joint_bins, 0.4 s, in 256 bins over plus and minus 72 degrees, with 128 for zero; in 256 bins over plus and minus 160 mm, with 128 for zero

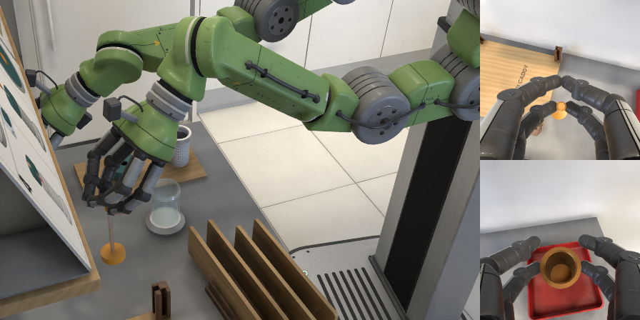R joints -20 37 26 31 146 56 -79, 812 4 120, 76 2 -65, 2 -100 0, 43, tips 18 -29 146, 18 30 146, -18 31 147, -18 -31 147. L joints 4 1 70 53 137 100 -105, 683 297 239, 61 26 -75, 39 -92 0, 0, tips 18 8 146, 18 -6 146, -18 -10 147, -18 14 147. Torso joints 654. Camera 708 989 865, -23 -74 -63, -97 25 6

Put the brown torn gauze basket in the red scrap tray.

128 132 119 125 128 118 135 94 128 126 128 128 130 128 128 129 128 128 126 128 128 128 128 128 128 128 128 0 128 128 128 128 128 128 128 128 128 128 128 128 128
